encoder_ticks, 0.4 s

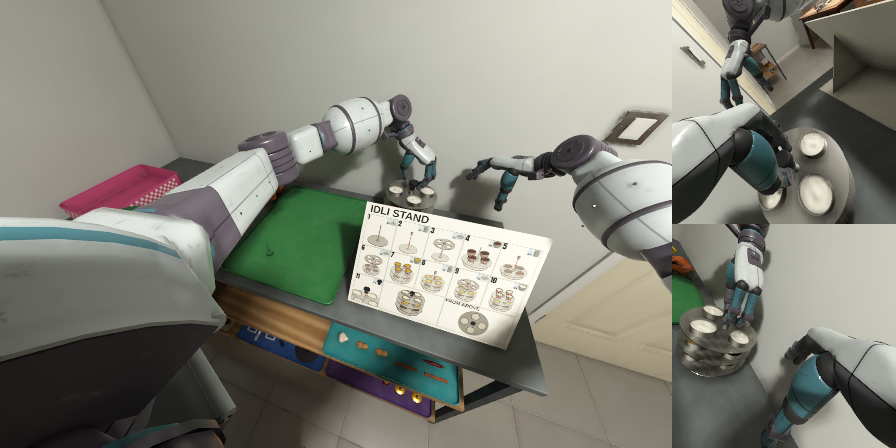R joints 96 11 -69 50 90 -50 -30, 960 103 194, 11 18 -98, 52 83 21, 119, tips 21 -14 152, 30 130 154, 6 130 154. L joints 94 41 -67 58 106 -75 -64, 873 315 174, 1 -1 -100, -28 96 -1, 26, tips 22 -35 153, 34 -81 155, 9 -81 154. Torso joints 505. Base. Head 42 43. Camera 161 55 629, 54 49 -69, 67 -74 0
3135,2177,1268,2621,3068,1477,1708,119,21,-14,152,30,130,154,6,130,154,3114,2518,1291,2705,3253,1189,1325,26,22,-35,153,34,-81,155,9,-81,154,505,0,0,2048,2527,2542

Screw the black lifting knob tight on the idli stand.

3135,2176,1268,2621,3068,1477,1708,119,21,-14,152,30,130,154,6,130,155,3119,2502,1294,2675,3260,1157,1281,11,21,-40,151,33,-76,153,9,-77,153,505,0,0,2048,2527,2541
